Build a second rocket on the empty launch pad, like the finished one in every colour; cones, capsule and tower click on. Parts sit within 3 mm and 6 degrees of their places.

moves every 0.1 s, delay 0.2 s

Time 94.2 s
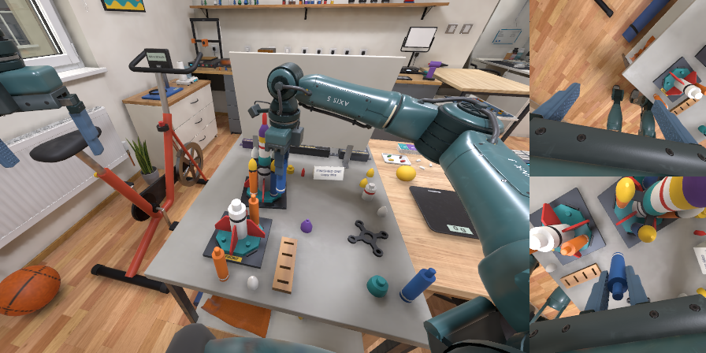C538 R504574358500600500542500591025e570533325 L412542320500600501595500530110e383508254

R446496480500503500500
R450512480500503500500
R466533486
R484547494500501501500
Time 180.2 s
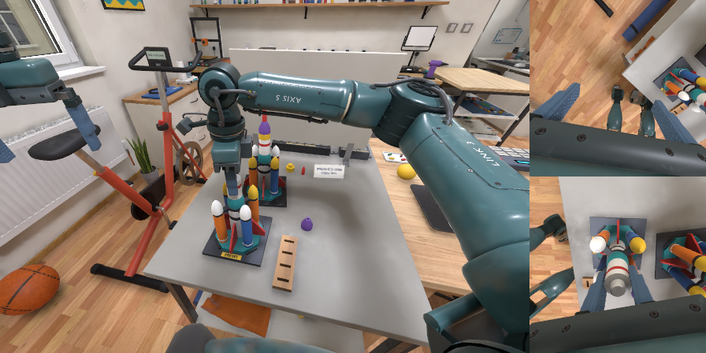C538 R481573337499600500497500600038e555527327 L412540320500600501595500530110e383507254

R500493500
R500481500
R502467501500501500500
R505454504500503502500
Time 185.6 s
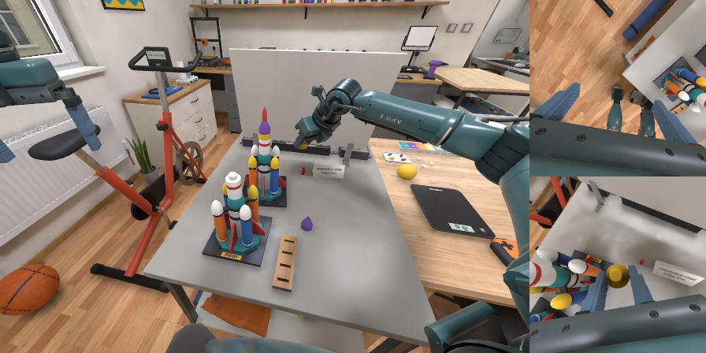C538 R528574392473581552589500546033e597538313 L412540320500600501595500530110e383507254

R463479458
R462482458500498500500
R462485457500498500500e484486509
R462488457500498500500
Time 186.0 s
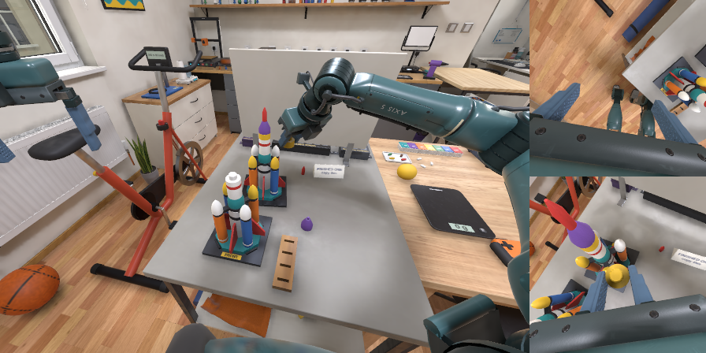C538 R513563373472582551588500548033e596534314 L412540320500600501595500530110e383507254

R462491457500498500500
R462495457
R463497458500498500500
R466497462
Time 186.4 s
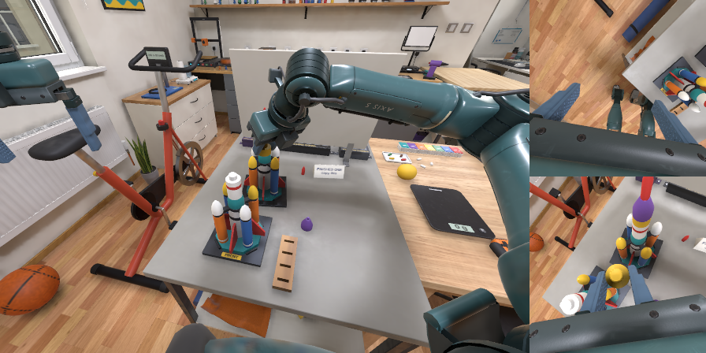C538 R496558354471581550586500551033e587529319 L412540320500600501595500530110e383507254

R474500471
R483503481499499500500
R492503491
hold
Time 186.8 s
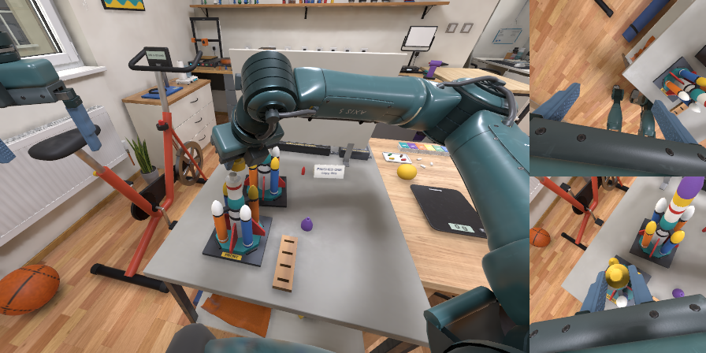C538 R483558339470581550585500552033e573525324 L412540320500600501595500530110e383507254

hold
R500500500
hold
R499502500
R499503500
R499503500499500501500
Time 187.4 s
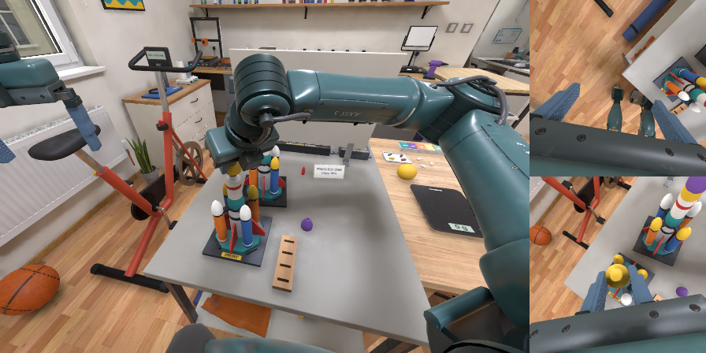C538 R482558338469582549585500553033e571526324 L412540320500600501595500530110e383507254

R499503499e500498499
R499504500
R499504500
R500505500
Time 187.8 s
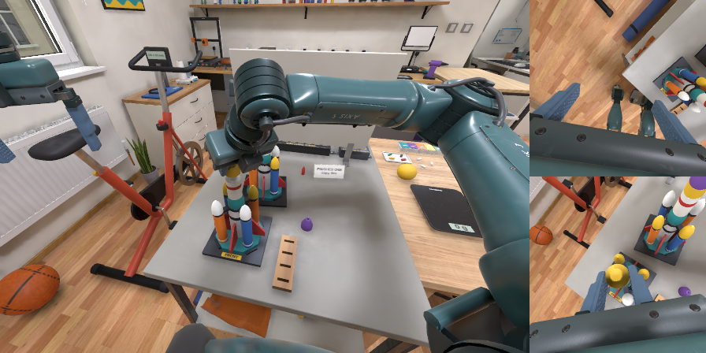C538 R481560338469582548585502552033e571525324 L412540320500600501595500530110e383507254

R500505500
R500505500
R500504500
R500504500
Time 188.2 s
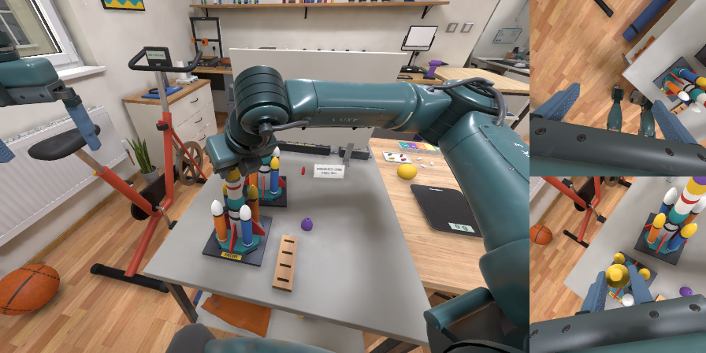C538 R481562338469582548585502553033e571526324 L412540320500600501595500530110e383507254

R500504500
hold
hold
R500501500500500500513
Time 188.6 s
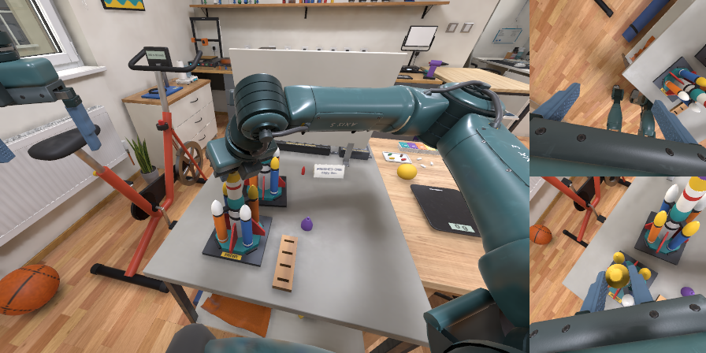C538 R481564338469582548585502553033e571527324 L412540320500600501595500530110e383507254

hold
hold
hold
R500498500
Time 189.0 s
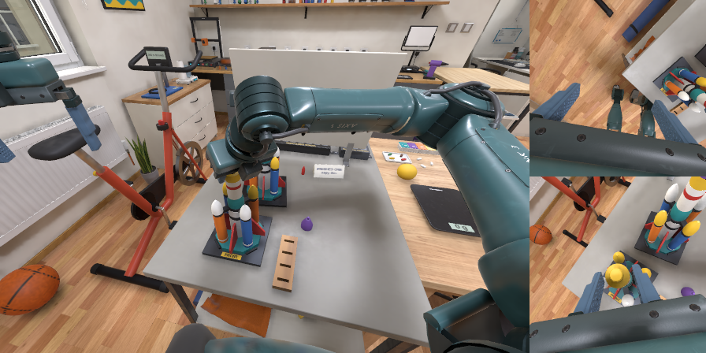C538 R481564338469582548585502553046e571527324 L412540320500600501595500530110e383507254

R501488499
R504476496
R512469488499499499500
R522473482497498498500
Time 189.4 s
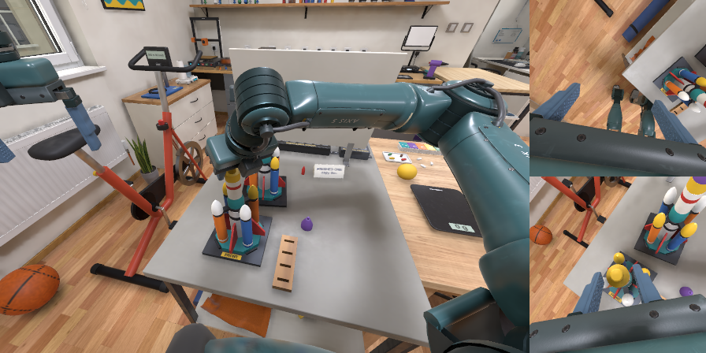C538 R482558337469582548585502553046e572525324 L412540320500600501595500530110e383507254

R532499490493495496500
R539528501490491493500
R539544508488490491500
R536547510489490491508
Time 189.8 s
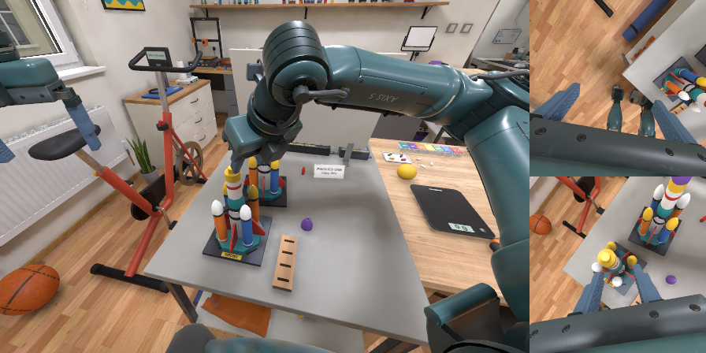C538 R492555333470586541582502557046e579523321 L412540321500600501595500530110e383507255

R534547511489490491500e524519488
R535547512489490490500e519514489
R535547512490490489500
R534547512491490489500
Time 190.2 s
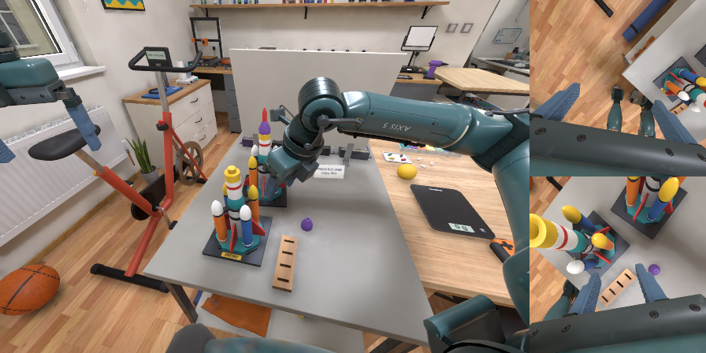C538 R510579338479596518571502571054e595535315 L412540321500600501595500530110e383507254

R532544512492491490500
R531541511493492490500
R524532508494493492500
R516521505496495494500
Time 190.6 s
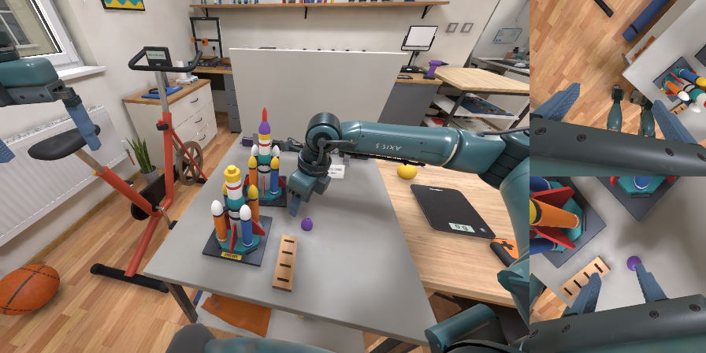C538 R525599343493600504560501580054e598541313 L412540320500600501595500530110e383507254

R508510503
R503503501
hold
hold
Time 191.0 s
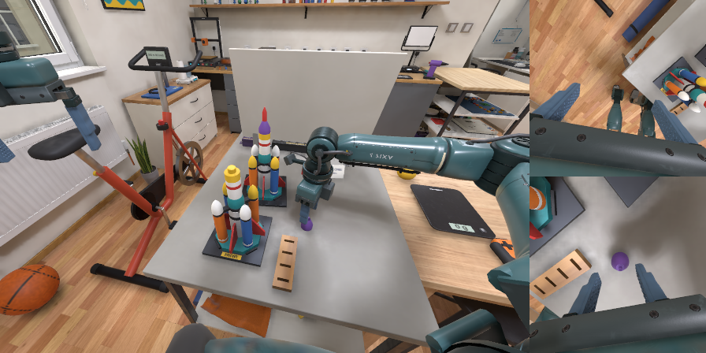C538 R530604345499600500557501582054e598543313 L412540320500600501595500530110e383507254

R500507502
R501515503
R501522502500500499500
R500525501
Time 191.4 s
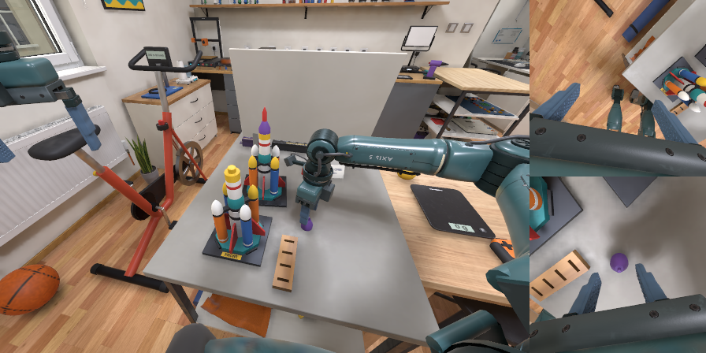C538 R530607345499600500557501582054e598543313 L412540320500600501595500530110e383507254

R500521500
R500515500
R500508500
hold
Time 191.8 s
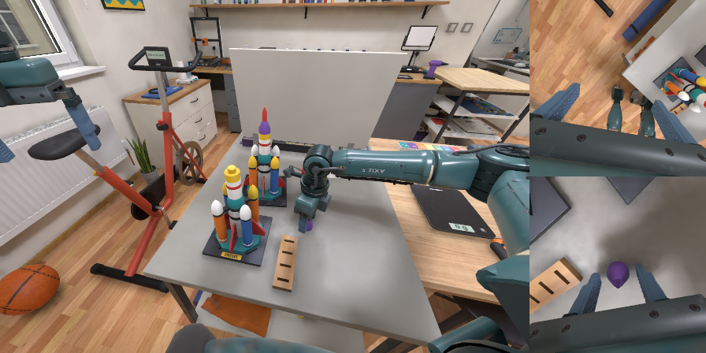C538 R530616345500600500557500582054e596547313 L412540320500600501595500530110e383507254

hold
R500500500500500500460
R500500500500500500460
R500500500500500500460
R500500500500500500460
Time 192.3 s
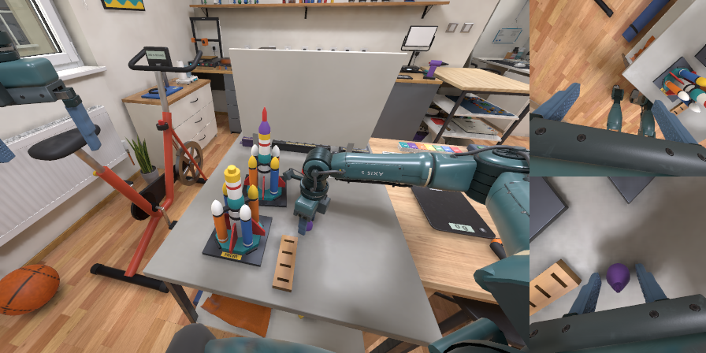C538 R530617345500600500557500582047e596548313 L412540320500600501595500530110e383507254

R500500500500500500467
hold
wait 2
R499487500
R497473500
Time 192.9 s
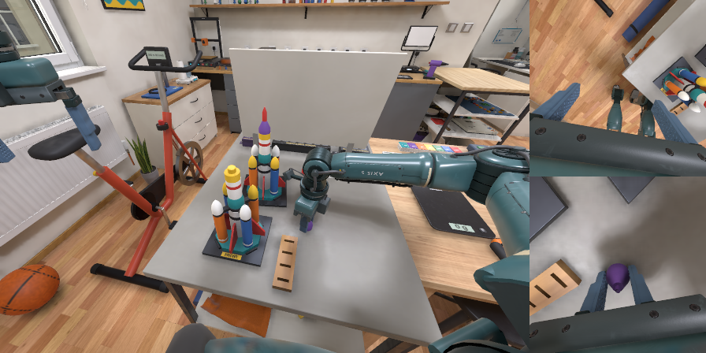C538 R530617345500600500557500582033e596548313 L412540320500600501595500530110e383507254

R491460498500499500500e499482503
R485452497500498500500
R478448496500497500500
R474447496500497500500
